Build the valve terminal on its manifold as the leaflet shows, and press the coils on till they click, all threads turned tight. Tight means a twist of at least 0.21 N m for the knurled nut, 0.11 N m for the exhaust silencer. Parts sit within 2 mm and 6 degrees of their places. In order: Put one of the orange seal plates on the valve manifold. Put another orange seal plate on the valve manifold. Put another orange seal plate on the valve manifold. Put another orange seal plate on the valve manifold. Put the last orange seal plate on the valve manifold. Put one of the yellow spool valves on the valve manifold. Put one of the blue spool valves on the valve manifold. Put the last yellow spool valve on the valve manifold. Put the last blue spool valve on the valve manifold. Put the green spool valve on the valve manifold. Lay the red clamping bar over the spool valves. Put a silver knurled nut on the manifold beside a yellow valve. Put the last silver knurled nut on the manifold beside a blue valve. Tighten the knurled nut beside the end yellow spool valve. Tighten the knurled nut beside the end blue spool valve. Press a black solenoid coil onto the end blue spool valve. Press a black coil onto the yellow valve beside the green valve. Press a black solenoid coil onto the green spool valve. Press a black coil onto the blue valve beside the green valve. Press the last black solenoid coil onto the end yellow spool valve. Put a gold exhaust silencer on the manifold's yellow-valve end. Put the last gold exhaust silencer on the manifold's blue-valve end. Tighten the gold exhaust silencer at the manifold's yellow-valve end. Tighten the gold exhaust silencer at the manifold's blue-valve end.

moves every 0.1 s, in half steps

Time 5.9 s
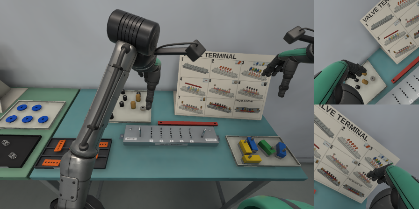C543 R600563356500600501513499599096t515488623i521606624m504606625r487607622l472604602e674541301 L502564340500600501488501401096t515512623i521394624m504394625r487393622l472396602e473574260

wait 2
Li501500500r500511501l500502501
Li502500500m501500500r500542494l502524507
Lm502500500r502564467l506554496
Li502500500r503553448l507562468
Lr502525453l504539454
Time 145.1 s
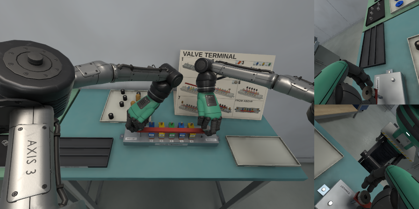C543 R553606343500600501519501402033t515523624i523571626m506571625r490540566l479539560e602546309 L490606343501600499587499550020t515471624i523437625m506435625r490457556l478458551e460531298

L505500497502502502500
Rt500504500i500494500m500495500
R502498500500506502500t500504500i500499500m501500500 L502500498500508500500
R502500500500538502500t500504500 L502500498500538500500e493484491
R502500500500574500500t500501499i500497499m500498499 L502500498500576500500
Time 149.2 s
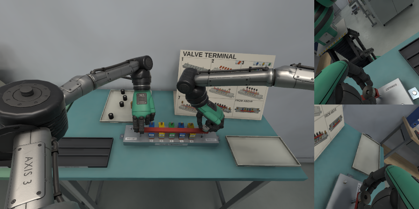C543 R553606343499600501598501480021t514529624i524563626m506566625r490543556l478541551e596532306 L490606342501600499488501599021t516471624i524435626m506435625r490457556l478458551e452546298

Rt500500499i500501500m500501500 Lt500501500i500499500m500499500
Rt500499500
Rt500499500i500502500m500502500 Lt500501500i500498500m500498500
Rt500499500i500503500m500503500 Lt500502500i500498500m500498500
Rt500497500i500505500m500505500 Lt499505500i500496500m500496500
Rt500494500i500507500r500499502l501498502 Lt499506500i500494499m500495500r500501502l500502504
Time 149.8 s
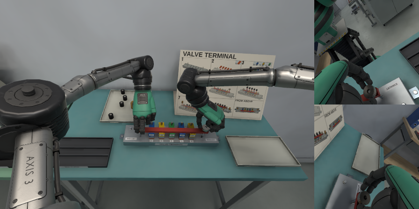C543 R553606343499600500598501480028t514525624i524567626m506570625r490543556l478541551e596532306 L491606343500600500488501599027t516474624i524431626m506431626r490457556l478458551e453546298

Rr500498506l500498505 Li500495499r500502506l500501503
R500500500t501497500r500498505l500499504 Li500498500r500502504l501502506
R500500500500498500500l500499503 L500500500500498500500r500502507
R500500500500476500500r500498503l500500502 L500500498500476500500l501501504
R500498498500444500500r500498503e514474492 L500500498500444500500r500501505e470498483
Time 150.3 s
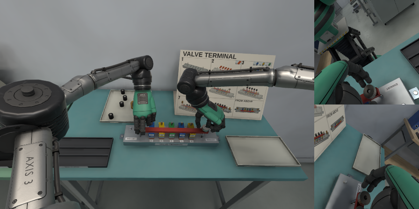C543 R553607343500600500599501487036t515521624i524572626m506572625r490540562l478539556e597531306 L491606343500600500482500598036t516479624i524427626m506428626r491460564l479461558e452547297

R498498498502412500500r500499503l501500502 L498498498500412502500l500500502
R500498498502392500500l501500502 L498496498500390502500e430500448
R500496498500382500500r500501501e575478486 L498496498500380500500
R502498498500378500500r500501501l500500502 L498498498502378500500
R502500498502378500500r500501501 L498498498500376500500e422496412
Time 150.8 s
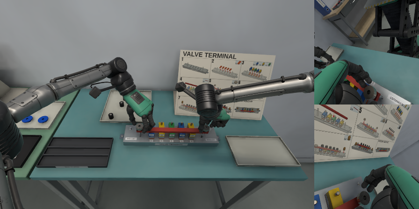C543 R553606343500600500576500564036t515521624i524572626m506572625r490540565l479539558e611524302 L490606342500600500415500553036t516479624i524427626m506428626r490460566l479461560e435547284

R502498500502378502500 L500498498500376500500
R502498498502386502500e602500462 L500498498500384500500
R502496500502394502500 L501498496502394500500
R502498500502402502500e575512464 L500498498502400500500
R504502501500412502500 L500500498502408500500
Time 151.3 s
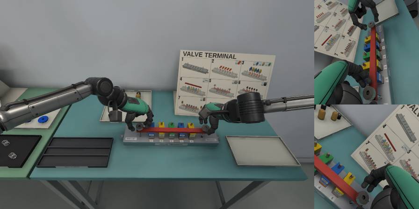C543 R553606342501600500476500597036t515521624i524572626m506572625r490540566l479539560e635525294 L490606342499600499415499448036t516479624i524427626m506428626r490460566l479461560e422545264

R504500503500418502500 L502498500502416500500
R501500504500420502500e532508481 L502500500502420500500e494506487
R501500504500426502500 L502500500502424500500
R501498504500432502500e527546498 L500500500502428502500
R501500504500432502500e529580507 L500498500500432502500e506498513
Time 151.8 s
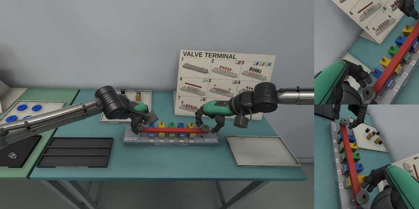C543 R553606342501600501423500564036t515521624i524572626m506572625r490540566l479539560e643530290 L491606342501600500463500407036t516479624i524427626m506428626r490460566l479461560e421545261

R504502503500426502500e520594512 L502500500500426502500
R504500503500416502500 L502500500500416502500
R504500503500408502500 L502500500499408504500e543474572
R500500502500396500500 L500502500499396504500
R498502502500384500500e424534552 L500502502499384504500e575478596
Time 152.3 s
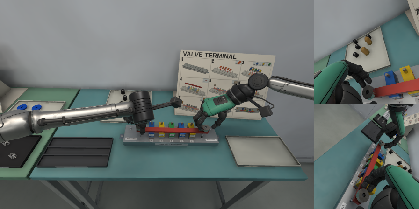C543 R554606343500600501400500496036t515521624i524572626m506572625r490540566l479539560e641548296 L491606342501600500534500406036t516479624i524427626m506428626r490460566l479461560e429541276

R498502502500376500500 L500500502500378502500
R498502500500376500500e387512554 L500500500497376504500e583496583
R498502500500376500500 L500502498495376503500e590482570
R498498500500378498500t500502501i500496500m500497500 L502500498497380504500t499498501i500504500m500503500e590454554
R498500498500394498500t500507501i500494500m500495500 L502496500499394504500t499492501i500506500m500505500e575454535
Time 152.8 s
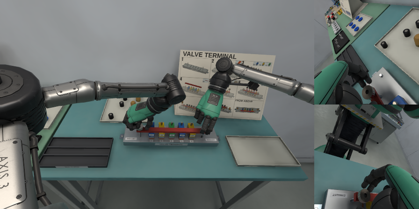C543 R553606343498600500467500406036t515521624i524572626m506572625r490540566l479539560e615552307 L491607342501600500600499497035t515478624i524428626m506428626r490460566l479461560e450536294

R498500498501416496500t500510500m500495500 L500496500498414502500t500495500i500506500m500505500e553474523
R500500500501452496500t500506500i500494500m500495500 L500498498498450502500t500494500i500507500m500506500
R500498502503488496500i500498500m500497500 L500498498498488500500t500496500m500506500
R502500500503534496500t500506498i499496499m500496498l500500499 L500500498500536500500t500493499i499504499m500503499
R502500500500574498500t501515495i498492497m500493496r500500497l500500497 L500500500500576498500t501485495i498506497m500504497r500500497l500500498e475480480
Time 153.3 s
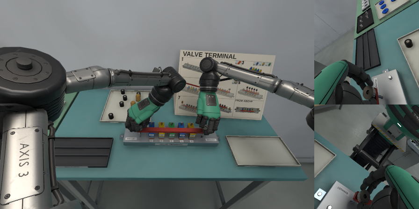C543 R553606343500600500496500400023t515529625i524566626m506567626r490540566l479539560e607551309 L491606342500600500596500527022t515472625i524435626m506435626r490460566l479461560e456532297

R504500501500604500500t502523492i498488496m499489495l501500497e589504487 L500502498500604498500t501484495m500504497l501500497
R502498502500618500500r500500497 L500500498500616500500t501486496i499506498
R502498502500624498500t503521493i498488497m499488496r500500497l501501498e617494459 L498498498500622500500t501482495i499509498m500507498r500500497l501499497
R502498502500626500500i498487496l501501498 L498500500500622498500t501478493i499512497m500509497
R502498502500626500500m500488496r500500497l500500498e603476444 L498500500500622498500t501478492r500500497l500500498e405534417
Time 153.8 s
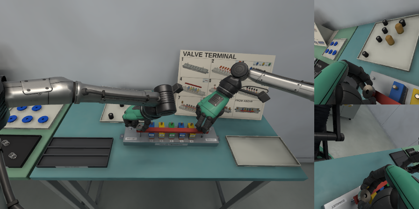C543 R554607343501600501414501450020t515531624i524566625m505566625r490540561l479540555e633551301 L491606342500600500574500432020t516470624i524435625m506435625r491460562l479460555e441529284

R502498502500622502500r500500497l500500498 L500500500500620498500t501477492i498513496m500510496r500500497l500500498e402560408
R500498502500608502500e558450455 L500500500500606498500t501478492i498512496l500500498
R500498502502592502500r500501497l500501498 L500500500500590498500t501480493i498512497m500510497r499499497l500499498
R501498504502584500500e514438478 L500500502500582498500
R501498504502578500500 L500500502501576496500t501481494i498511497m500509497l500499498
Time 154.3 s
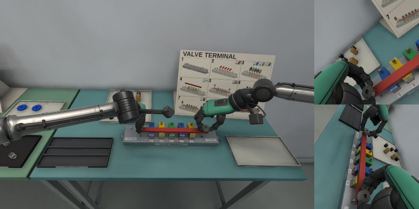C543 R553607342500600500407500538020t516530624i525565625m506565625r491541557l479540553e646539291 L491607342499600499492499400020t514470624i524436625m506434625r490460558l479459553e423540266

R502500502500574500500i497488497m500491497r499501499l500501499e497468493 L500500502501574496500t502481494i498510497r500499499
R502500502500572500500t500520493i497489497l500501499e500504502 L500500500500572498500t502482494i498509497m500508497l500499499
R501500504500576500500 L502500502500574500500t502483495m500507497r500499499l500499499
R501500504502580500500m500492497r500501499 L502500500500578500500t502484495i499508497r500499499
R501500504500582498500t500519494 L502498500500582498500i499508498r500499499
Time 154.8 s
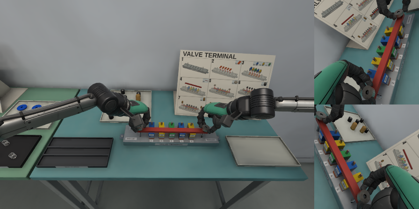C543 R553607342499600500445500583020t516530624i524565625m506565625r490542557l478542551e644536292 L490607342500600500437500422020t514471624i523436625m506435625r490459557l478458551e421543261

R501500504500588498500t499519494i498490497m500493497r500502499 L500498502498588498500t502482495r500498499
R503500505500596498500t499519494 L502498502498596498500t502481494i499509497m500508497
R504500503500604498500t500519494i499491497e415492544 L502498500500604498500e517506533
R504500503498612498500 L504498501500612498500t501482494
R504500503499620496500t501519494i499493498m500495498e396504541 L504498503498620498500i498509498e564500590
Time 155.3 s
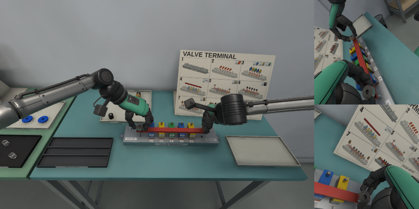C543 R553607342498600500535500594020t515528624i524563625m506564625r490543556l478542551e626535302 L490607342500600500400500505020t515470624i525436625m506435625r490457555l478458551e428546275

R504500503499624496500 L504498503498624498500
R504500501498624498500e399504523 L504498503500624498500t502480494e581498583
R504500501498624498500e406500515 L504498501502624500500
R502498500496622497500t504520494m500493498e414490506 L504498501502622500500t501481494m500507498
R502500498496612499500e427490502 L504498501500612502500t500482495
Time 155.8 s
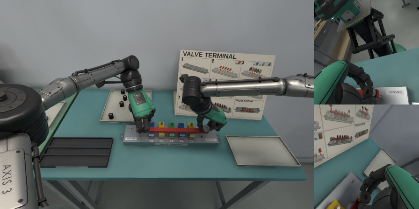C543 R553607343499600501598500522020t513529624i524563625m506565625r490543556l478542551e602536307 L490607342501600500449500586020t516471624i524435626m506435625r490457555l478458551e447546294

R502498498498594500500e446486497 L504498501500594502500
R502498500498556500500 L502498500502556502500t499484495i499509497m499506498
Re486494498 L502498500502522502500t498485496i499508498m499505498
Lt498487496i499507498
R500498498500500500500t506518494 Lm500504498
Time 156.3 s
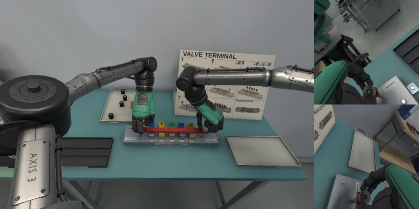C543 R553607343500600500595500468020t513530624i524564625m506566625r490543556l478542551e595534307 L491607342501600499502501600020t517470625i525435626m506435625r490457555l478458551e455545299

Lt498488497
hold
Rt503512497i499494498m500495498 Lt498492498i499505499m500503499
Rt500503499i500498499m500498499 Lt499497500i500502500m500501500
Rt499499500i500501500m500501500 Lt500501500i500499500m500499500
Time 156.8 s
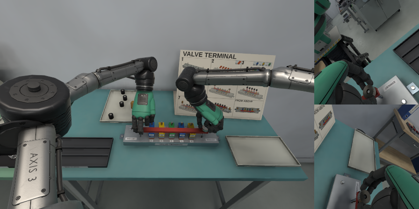C543 R553607343500600500595500468021t515529624i524565625m506566625r490543556l478542551e595534307 L491607342501600499502501600021t517471625i525434626m506435625r490457555l478458551e455545299

Rt499499500m500501500 Lt500501500i500499500m500499500
Rt500498500i500502500m500502500 Lt500502500i500498500m500498500
Rt500498500i500503500m500503500 Lt500502500i500498500m500497500
Rt500494500i500506500m500506500r500499502l500499501 Lt499506499i499494499m500494500r500501502l500501501
Rm500504500r500498504 Lr500502504l500502504
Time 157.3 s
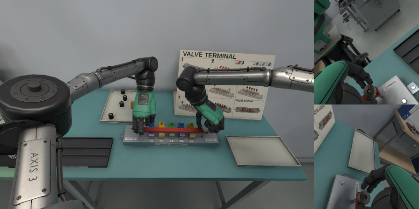C543 R553607343500600500595500468032t514524624i524570625m506571625r490543557l478541552e595534307 L491607343501600500502500600031t517476625i525429626m506430625r490457556l478459551e455545299

Rt501496500r500496505l501498505 Lr500504505l501503504
R500500500i499501500r500498506l500499504 Lt499502500i499499500r500502506l501501505
R500500500500492500500r500500504l500499503 L500500498500490500500
R500500498500458500500r500501503l500500502 L500498498500458502500i500501500l500500502
R500498498500422500500r500500502 L498498498500422502500i500501500r500500502l500500502
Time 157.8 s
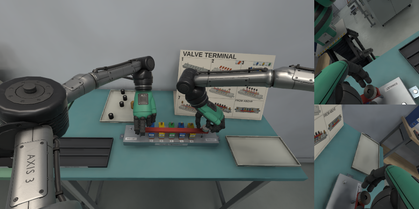C543 R553607343500600500599500487036t515521624i523572625m506572625r490541564l478539557e596533306 L491607343500600500483500598036t516479624i524427625m506428625r490460563l479460557e453545298

R498498498502396500500r500500502l501500502e539458486 L496498497500396500500r500500502e440504461
R498496498502384500500r500500502 L498498498500382500500r500500502l500500502
R500496498500378500500l500500502e566456479 L498496498500376500500r500500502e418494431
R502498498500378500500 L500498498500376500500
R502498498502378502500l500500501e590474471 L500498498500376500500
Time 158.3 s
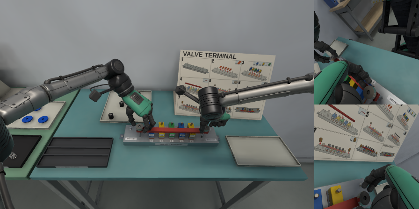C543 R553606343500600500569500573036t515521624i523572625m506572625r490541566l478539559e610523302 L490607342499600500410500544036t515479624i524428625m506427625r490460566l478461559e435545284

R502498498502380502500 L500498498500378500500
R502498498500386502500e599498464 L500498498502384500500e443492415
R502498500500394502500 L501498496502392500500
R502498502502404502500e579510465 L503498496502402500500
R504500503502412502500 L502500498502412500500
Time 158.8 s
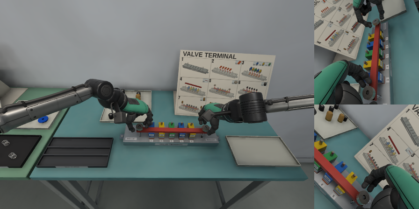C543 R553606342500600500469500595036t515521624i523572625m506572625r490541566l478539559e633522293 L490606342500600499419499441036t515479624i524428625m506427625r490460566l478461559e422544264

R502500502500418502500e539500474 L502498500502418500500
R502502502500424502500e517496485 L500500500502422500500e492512485
R501498504500430502500e522510490 L500498500502428500500e499520496
R501496504500434502500e535552500 L500500500500432500500
R502500502500434502500e541590507 L502500500500432502500
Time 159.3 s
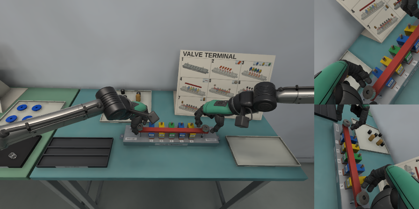C543 R553606342501600501417500556036t515521624i523572625m506572625r490541566l478539559e642526290 L490606342501600500472500404036t515479624i524428625m506427625r490460566l478461559e421546261

R504502503500428502500e533612512 L502500500500426502500
R506502503500422502500e513608516 L502498500500420502500
R504502503500416500500e490598523 L500500500500416502500
R502502502500400500500 L500502498499402504500
R500502502500386500500 L500502500499386504500
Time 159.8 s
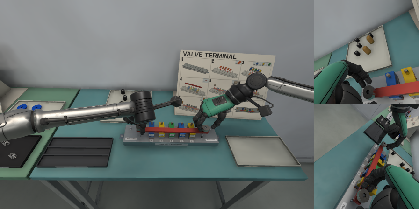C543 R554606343500600501402500482036t515521624i523572625m506572625r490541566l478539559e642551295 L491606342501600500548500412036t515479624i524428625m506427625r490460566l478461559e428541274

R498500502500378502500 L502502502498378502500
R498500502500376502500e394510553 L502502502498376502500e583498585
R498500500500376500500e382490549 L500502498497376504500e589476574
R496500499502378498500t500503500i500497500m500497500 L501500496497378506500t500497500i500503500m500503500e590458558
R498498500502386498500t500505500i500495500m500495500 L500496498497388504500t500492500i500505500m500505500e580456542
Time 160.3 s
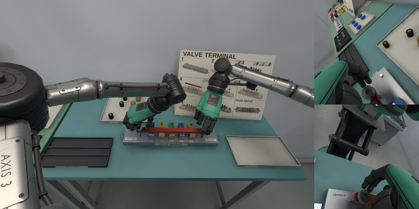C543 R553607343498600500461499408035t515522624i523571625m506572625r490541566l478539559e617554307 L491607342501600501600499491035t516478624i524428625m506428625r490460566l478461559e449537294

R498498500503402496500m500495500 L500496498498404502500t499495500i500505500e562466527
R500498500503440496500t500504500i500495500m500495500 L500498498498440502500t499496500i500505500m500505500
R500500500501484496500t500504500i500495500m500495500 L500498500498482500500t500496500i500505500m500505500e515490505
R502500502501534496500t500504500 L500500498498534500500m500505500
R502500502503574496500t500502500i500499500m500499500 L502500498500574498500t501495499i500502499m500502499
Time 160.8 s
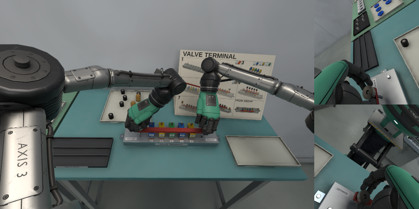C543 R553607343500600500489500401023t515528624i524566626m507566626r490541566l478539559e607553309 L491607342500600500598500520023t516473625i524435626m506435626r490460566l478461559e457532297

R504500503502604498500t501508498i499495499m500495498r500500499e592502483 L500500498500602498500t501487496i499506498m500505497r500500498l501500498
R504500503500618500500t502516495i499491497m499490496r500500497l501500497 L500500498500616498500t501479492i498510496m500509495r500500497
R502500502500624500500t503521493i498488496m499487495e616496461 L500500500500622500500t500479493i498511497l501499497
R502500500500626500500t503519494i498488496r500500497 L500500500500624500500t500479493r500500497
R502498500500626500500t502520494i498486496m500487495r500500497l501500498e605478445 L500498498500624498500t500478493i499512497m500510497r500500497l500500498e405534417
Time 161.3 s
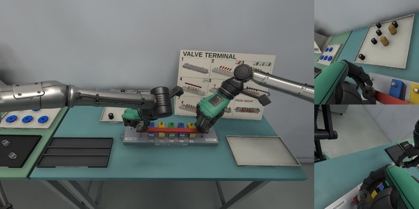C543 R553607343501600500414501450020t515530624i524565625m506565625r490541563l479539556e633553301 L491607342500600500574500432020t516471624i523435625m506436624r490460563l479460556e441529285

R502500502500622500500t502520493l500500498 L500500498500620498500l500500498
R502500502500608500500i498487496r500500497l500500498e560454455 L498500500500606498500m500511496r500500497l500500498
R502498502502594502500t502519494m499489496r500500497l500500498 L500500500500592498500
R502500502502586502500t501518494i497489497l500501498e520444475 L500500500501584496500t500481493i498511496m500510496r500500497l500499498
R502500502502582500500t501517495i498490497m499490496r500501497l500501498 L500500500499580496500
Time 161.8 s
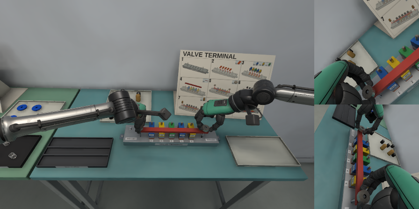C543 R553607342500600500411500546020t516529624i524564625m506564625r490540559l479540553e646542291 L491607342500600500483500401020t515470624i524436625m506435625r491460559l479459553e424539265

R502500500500578500500t500517495m500492497l500501498e499468494 L500500500498578498500t501482494i498510497m500509496r500499498l500499498
R502500500500578500500t500516495i498491497e495494503 L502500500500576498500l500499498e489522484
R502500502500580500500t500515495r499501499l500501499 L502498500500578498500t502481494m500510496
R502500502500582498500t501515496 L502498500498580498500t502480493r499499499
R502500500500584498500r500501499 L502498500498582498500i498511497
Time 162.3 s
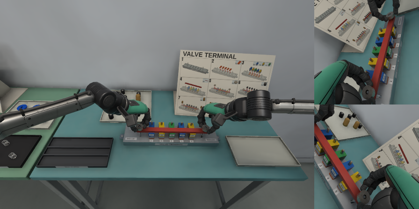C543 R553607342500600500455500589021t516528624i524564625m507564625r490542556l478541551e644538292 L490607342500600500429499430020t514471624i524436625m506435625r490459557l478458551e421543262

R502500500500590498500t501518495r500501499 L502498500500590498500r499499499
R502500500500596498500e426490542 L502498500500598498500i498510497r500498499
R502500500500604498500 L502498500500606498500
R502500500500614498500e401502544 L502498502500616498500
R502500500500622498500 L502498502500622498500
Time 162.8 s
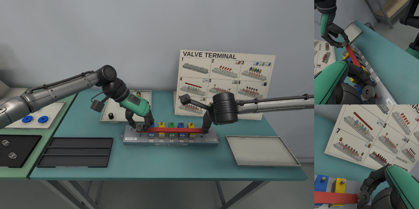C543 R553607343499600501551500586021t515528624i524564625m507564625r490543556l478542551e625538303 L490607342500600500403500522020t515471624i524436625m506436625r490457556l478458551e429546276

R502500500498624498500e400506530 L504498503500624498500
R500500500498624500500e402490518 L504498501500624498500
R500500500498622500500e411486509 L504498501500624500500
R500500500498618498500e416482502 L504498501500618502500
R500500500498608500500e433486499 L504498501500608502500
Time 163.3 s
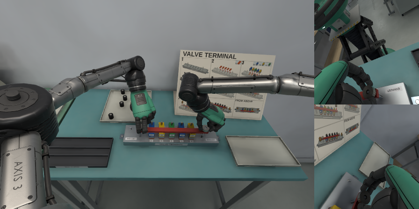C543 R553607343501600501600499496020t514528624i524563625m506564625r490543556l478542551e601537307 L490607342501600500473501596020t516471624i524436625m506436625r490457556l478458551e448547295

R500498500500584500500e452480494 L502496500500584502500t500480494m500508497
R500498500500544502500 L502496500502544502500
L502498500502514502500
hold
Rt504517495i499492498 Lt499482494
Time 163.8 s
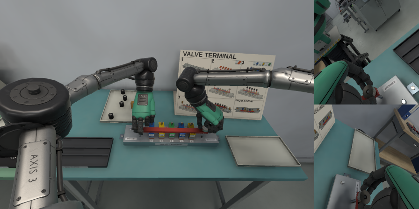C543 R553607343500600500595500468020t514529624i524564625m506565626r490543556l478542551e595534307 L491607342501600499502501600020t517471624i524435625m506436625r490457556l478458551e454546299

Rt502509498i499496499m500495498 Lt499490497i499506498m500505498
Rt500501500i500499500m500499500 Lt500499500i500501500m500501500
Rt500499500i500501500m500501500 Lt500501500i500499500m500499500
Rt500498500i500501500m500501500 Lt500501500i500498500m500498500
Rt500498500i500502500m500502500 L500498500t499502500i500498500m500498500
Rt500498500i500503500m500503500 Lt499502500i500498500m500497500
